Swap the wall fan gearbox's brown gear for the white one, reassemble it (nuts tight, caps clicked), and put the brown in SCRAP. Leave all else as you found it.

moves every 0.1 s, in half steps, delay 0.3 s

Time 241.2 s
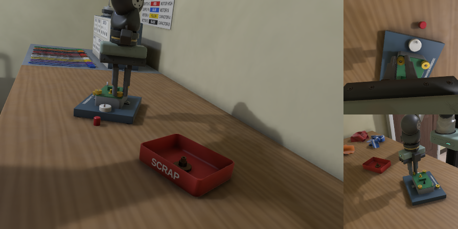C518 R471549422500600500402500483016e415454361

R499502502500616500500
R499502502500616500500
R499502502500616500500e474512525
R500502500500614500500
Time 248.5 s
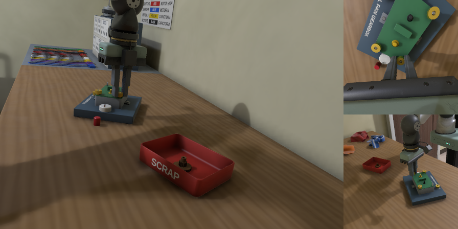C518 R471549422500600500587500549016e400460374

R500500500498514499500
R500502500498454499500
R498502499500404500500
R501498498500386500500
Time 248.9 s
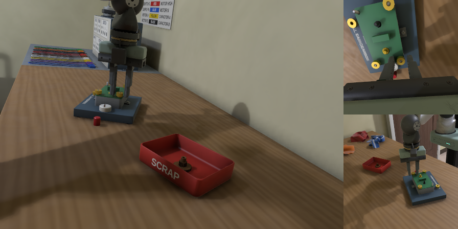C518 R471549422500600500599500489027e396463378

R502498501500384500500
R500500500499384502500
R500500500500386500500
R500500500500386500500e516490484
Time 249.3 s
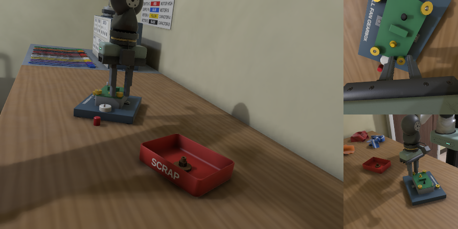C518 R471549422500600500583500556027e399461375

R500500500500384500500
R500500500500384500500
R500498500500384500500
R500500500500386500500
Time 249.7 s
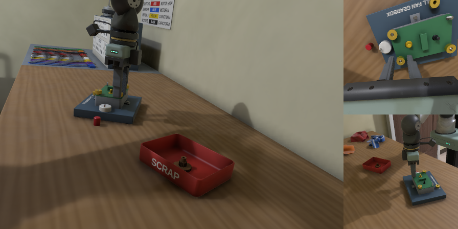C518 R471549422500600500508500600027e403458371

R500502500500386500500
R500500500500384500500e520496486
R500498500500384500500
R500500500500384500500
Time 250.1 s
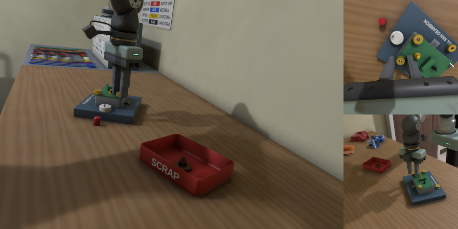C518 R471549422500600500427500569027e408455366

R501500498500386500500
R500500500500386500500
R500500500500384500500
R500500500500384500500
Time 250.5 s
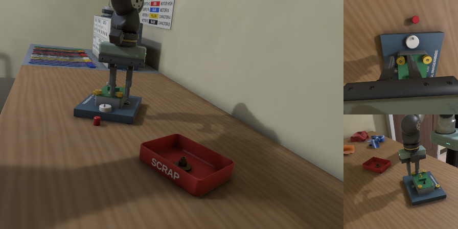C518 R471549422500600500401500485027e413454362

R500500500500386500500
R500500500500386500500e518502485
R500500500500394500500
R500500500500434500500
